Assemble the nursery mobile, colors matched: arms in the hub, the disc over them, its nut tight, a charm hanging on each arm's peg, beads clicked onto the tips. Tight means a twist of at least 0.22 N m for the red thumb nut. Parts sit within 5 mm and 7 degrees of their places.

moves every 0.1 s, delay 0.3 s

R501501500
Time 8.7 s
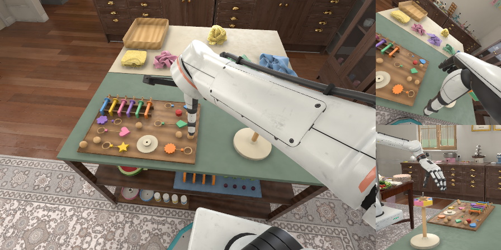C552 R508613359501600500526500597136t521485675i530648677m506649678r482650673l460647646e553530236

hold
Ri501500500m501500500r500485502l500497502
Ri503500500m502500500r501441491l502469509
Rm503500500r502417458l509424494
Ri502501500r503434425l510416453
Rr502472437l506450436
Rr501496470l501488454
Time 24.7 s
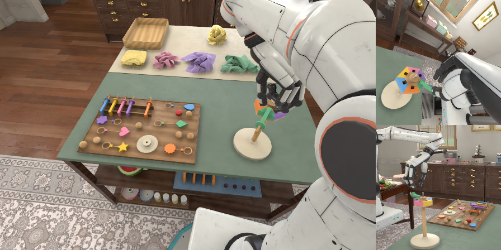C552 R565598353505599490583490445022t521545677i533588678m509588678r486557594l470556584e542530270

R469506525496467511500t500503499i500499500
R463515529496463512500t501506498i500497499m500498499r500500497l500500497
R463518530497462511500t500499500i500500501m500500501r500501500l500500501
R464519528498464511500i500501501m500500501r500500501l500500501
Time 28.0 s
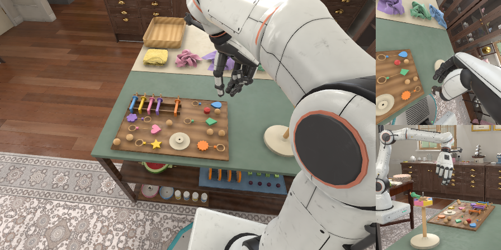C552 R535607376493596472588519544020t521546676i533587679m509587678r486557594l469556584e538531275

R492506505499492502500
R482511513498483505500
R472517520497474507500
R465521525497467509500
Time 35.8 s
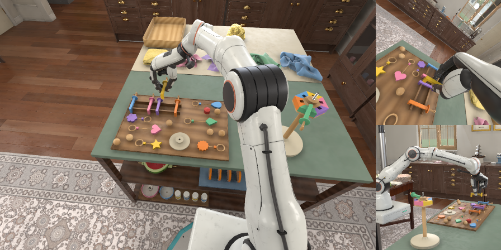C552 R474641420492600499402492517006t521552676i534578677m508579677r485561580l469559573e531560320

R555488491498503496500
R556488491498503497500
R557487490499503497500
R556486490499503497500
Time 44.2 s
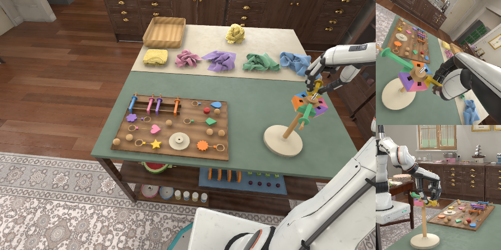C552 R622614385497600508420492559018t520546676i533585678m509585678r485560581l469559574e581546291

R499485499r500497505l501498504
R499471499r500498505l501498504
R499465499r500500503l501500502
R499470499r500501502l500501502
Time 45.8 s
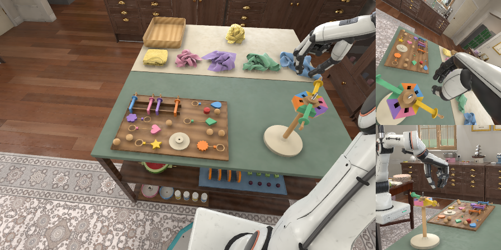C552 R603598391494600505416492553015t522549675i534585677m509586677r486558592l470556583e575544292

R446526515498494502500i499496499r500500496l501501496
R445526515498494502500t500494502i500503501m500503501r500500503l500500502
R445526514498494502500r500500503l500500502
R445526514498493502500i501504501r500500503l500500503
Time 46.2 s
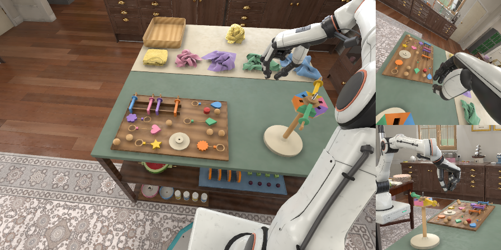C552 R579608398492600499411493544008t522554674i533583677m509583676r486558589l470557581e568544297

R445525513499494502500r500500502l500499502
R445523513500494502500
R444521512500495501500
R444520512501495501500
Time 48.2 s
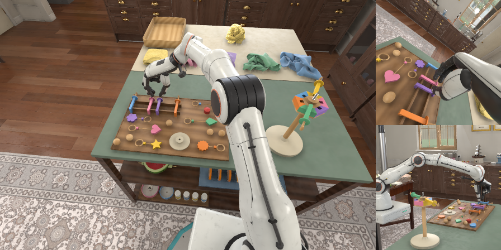C552 R462655425489599500401489513020t522546676i534587678m509587678r486557594l470555585e527571327

hold
hold
hold
hold
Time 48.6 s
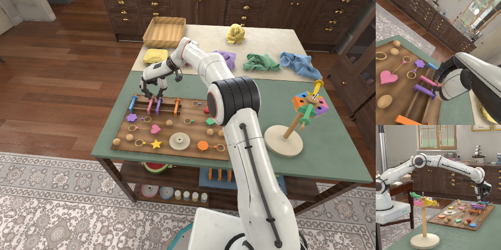C552 R460658425488599501402488513020t522546676i534587678m509587678r486557594l470555585e525573328

hold
R502499499
hold
hold
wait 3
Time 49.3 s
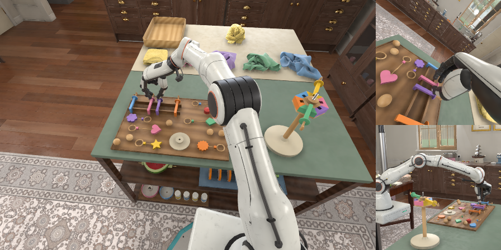C552 R460658425488599502402488513020t522546676i534587678m509587678r486557594l470555585e525573327

hold
R492509496
R484519493
R483525493
R489523495
R494520497
R497516498501500501500
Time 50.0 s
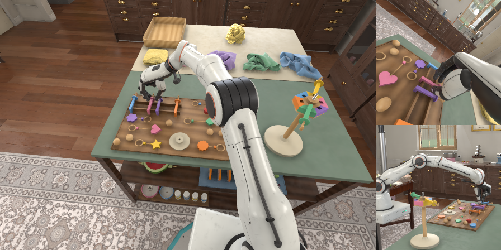C552 R457662424488599501402488513020t522546676i534587678m509587678r486557594l470555585e523574328

R500509499
R500503499
hold
hold
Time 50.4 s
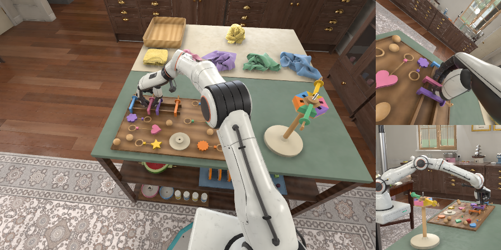C552 R453670423488599501402488513020t522546676i534587678m509587678r486557594l470555585e521577329

Rt500502500i500498500m500497500
Rt500504500i500496500m500495500
Rt500504500i500495500m500495500
Rt500504500i500495500m500495500
Rt500504500i500495500m500495500
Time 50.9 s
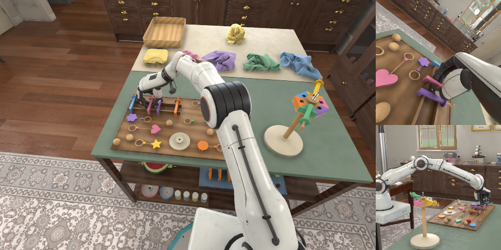C552 R453672423487599502402487513017t522547676i534586678m509585678r486557594l470555585e521578329

Rt500499500i500495500m500499500
Rt501513496i499494498m500494497r499500498l500500498
Rt502527490i497489495m499488494r500500496l500500496
Rt504538484i496485493m499483491r500500496l501500496
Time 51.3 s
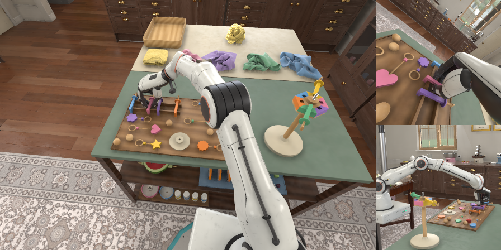C552 R453672423487599502402487513009t522550677i534581678m509580679r486557594l470555585e521578329

Ri496484493r500500496l501501496
Ri497483493m498482491r500500496l501501496
Rr500500496
Rr500501496l500501497
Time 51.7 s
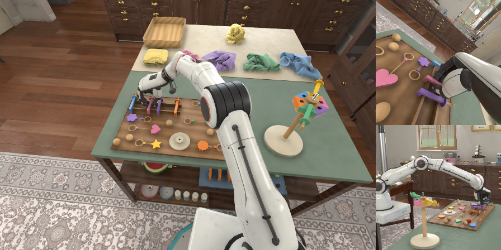C552 R453672423487599502402487513006t522553676i533580678m510579678r486557590l470556581e521578329

R501498499r500501496l500501497
R501491499
R501482499m499483491r499501497l500501497
R503470498
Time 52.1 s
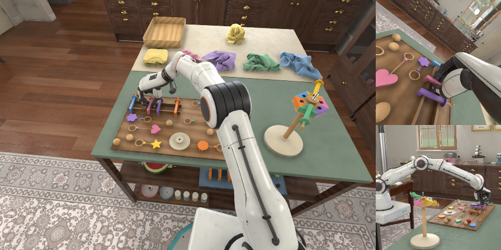C552 R453672423487599502402487513006t522553676i534580678m509579677r486558585l470557576e521578329

R508462496499501499500r499502498l500501498
R523462493498504498500
R538469490497508496500
R547476488496510496500r500502499l500501500
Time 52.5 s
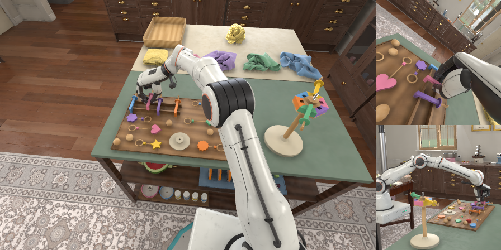C552 R454662423487599502402487513006t522553676i534579678m509579677r486559581l469558573e522574327

R551480487496510496500
R553483487496510496500
R553483488496510496500
R552482488496510496500
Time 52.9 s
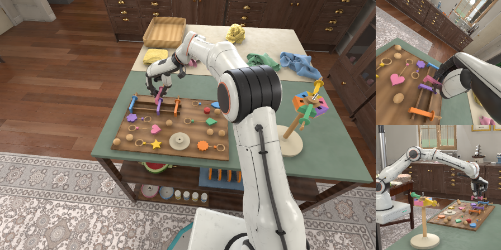C552 R470649419492600499404492525006t522553676i534579678m509579677r486561580l469559572e528561320

R551482488497510496500
R551481488497509497500
R552479488497509497500
R551478489498509497500
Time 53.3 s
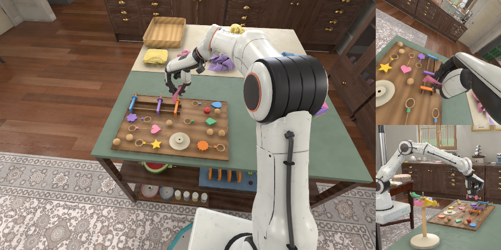C552 R493641413496600496409498540006t522553676i534579678m509579677r486561580l469560572e537549310

R551477488499510497500
R550475488499510497500
R549474488499509497500
R548474489500509497500
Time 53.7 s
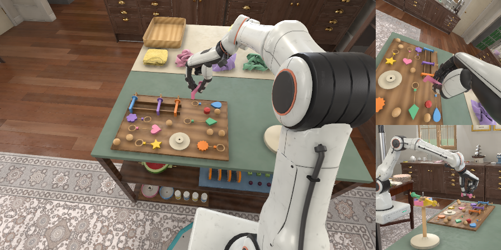C552 R515631408498600494415501553006t522553676i534579678m509579677r486561580l469560572e544542300

R548474489500509497500
R548473488500509497500
R548472487500509497500
R547472487501510497500
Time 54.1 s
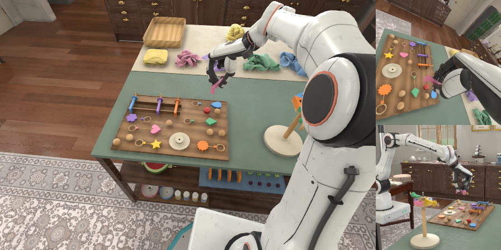C552 R536620404500600495424503565006t522553676i534579678m509579677r486561580l469560572e548536289

R547471487502510497500
R546472486501510497500
R547472486501511497500
R548474486502511496500
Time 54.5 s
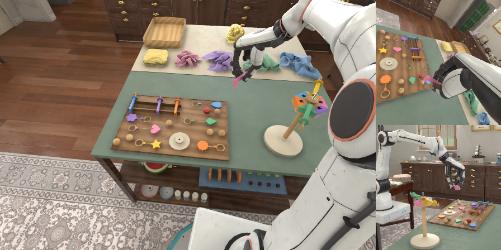C552 R554609399502600497433504574006t522553676i534579678m509579677r486561580l469560572e551533280

R547475485502511496500
R548477483502512496500
R549479482501513495500
R550483481501515495500
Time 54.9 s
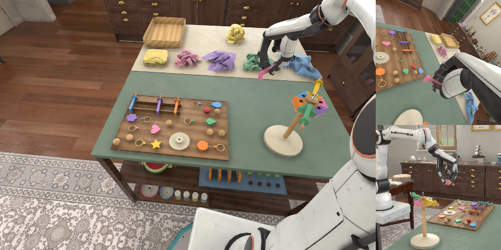C552 R577595392506600500448503585006t522553676i534579678m509579677r486561580l469560572e552531273

R550487480501516494500
R551495478500516494500
R550502478499517495500
R548512478498517495500
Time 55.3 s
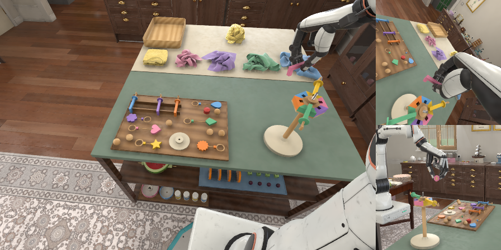C552 R598587384512599500467503594006t522553676i534579678m509579677r486561580l469560572e552530267

R545521479498517495500
R536529483498514496500
R526531487498510497500
R516528492498506498500
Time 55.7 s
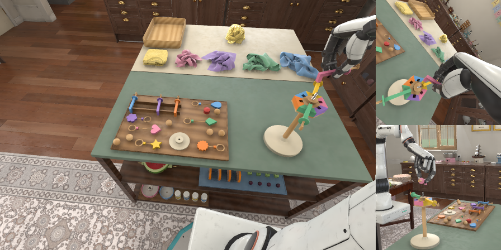C552 R619589374517598495492506600006t522553676i534579678m509579677r486561580l469560572e551529264

R507521496499503498500
R502512498
hold
hold
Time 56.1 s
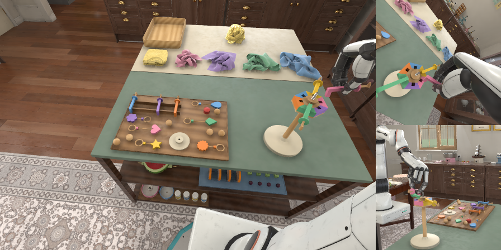C552 R629600369518598491506509599006t522553676i534579678m509579677r486561580l469560572e552529264

hold
hold
hold
R499502500
hold
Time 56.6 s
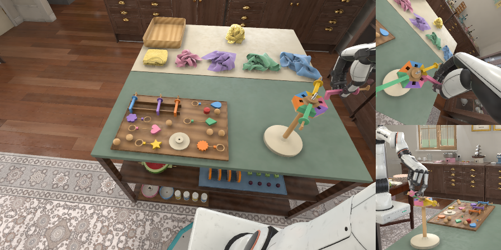C552 R630602369520598490506509599006t522553676i534579678m509579677r486561580l469560572e552529263

R499501499
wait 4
Rt505536484m498482491
hold
hold
R499505500497500500500
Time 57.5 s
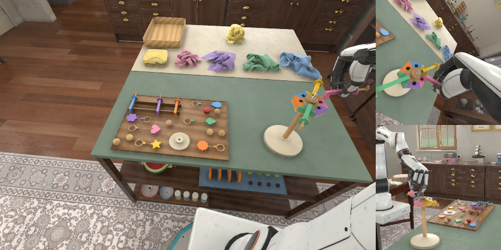C552 R629602369520598490506509599006t522553676i534579678m509579677r486561580l469560572e552529263

R498510501494499499500
R499510503
R500507502
R500505501500500500500
